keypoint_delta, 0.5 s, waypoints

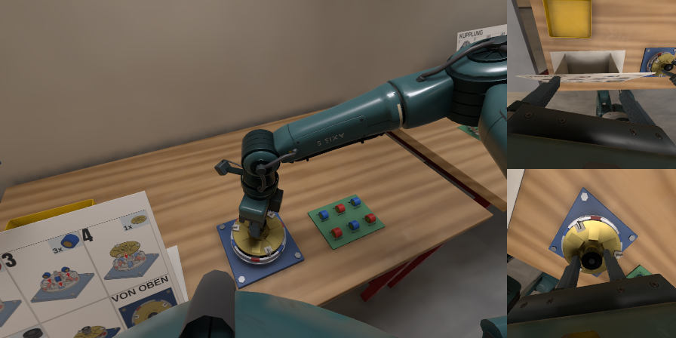R 11 465 291, 0 100 0, 30 0 95, 43. L -361 183 183, 1 100 0, 99 -1 15, 110. Base. Head -8 45. Camera 565, 0 71 70, 100 0 0

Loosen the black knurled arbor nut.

R500499500459500541542500458 L500500500 B500500500
